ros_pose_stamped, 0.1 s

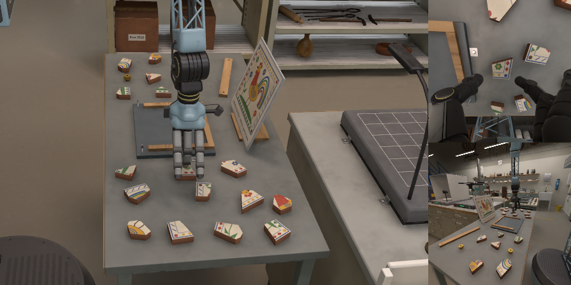R 589 -50 82, -3 -3 -100, -6 -100 3, 67, tips 0 -47 176, 30 125 156, 0 43 178, -30 125 156. Base. Camera 350 -1277 1013, 21 79 -58, 98 -21 7
pose: {position: {x: 0.5889, y: -0.0496, z: 0.0816}, orientation: {x: 0.999, y: -0.032, z: -0.012, w: 0.017}}
gripper: {position: 0.0675}
thumb: {thumb_x: 0.0000, thumb_y: -0.0474, thumb_z: 0.1759}
index: {index_x: 0.0303, index_y: 0.1255, index_z: 0.1561}
middle: {middle_x: 0.0000, middle_y: 0.0433, middle_z: 0.1779}
ring: {ring_x: -0.0303, ring_y: 0.1255, ring_z: 0.1561}
base: {forward: 0.0000, left: 0.0000, turn_left: 0.000}

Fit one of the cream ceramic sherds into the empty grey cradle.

pose: {position: {x: 0.5891, y: -0.0522, z: 0.0785}, orientation: {x: 0.983, y: -0.184, z: -0.009, w: 0.014}}
thumb: {thumb_x: 0.0000, thumb_y: -0.0464, thumb_z: 0.1759}
index: {index_x: 0.0303, index_y: 0.1249, index_z: 0.1565}
middle: {middle_x: 0.0000, middle_y: 0.0437, middle_z: 0.1780}
ring: {ring_x: -0.0303, ring_y: 0.1249, ring_z: 0.1564}
